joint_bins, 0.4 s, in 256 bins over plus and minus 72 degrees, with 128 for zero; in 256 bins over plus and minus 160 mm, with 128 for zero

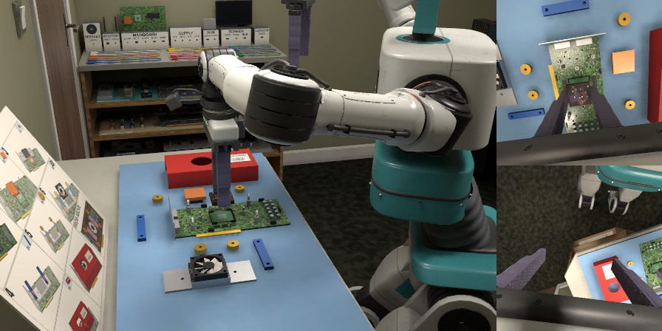R joints 145 38 -106 106 -44 98 -115, 339 -156 1126, 0 0 -100, 0 100 0, 128. L joints 111 49 -105 111 -77 86 88, 422 211 923, 0 0 -100, 46 -89 0, 43. Torso joints 297. Base. Camera 137 1061 1393, 24 -88 -41, -97 -26 0

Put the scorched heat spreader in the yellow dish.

128 128 128 128 128 128 128 255 131 147 129 133 127 135 115 63 128 128 128 128
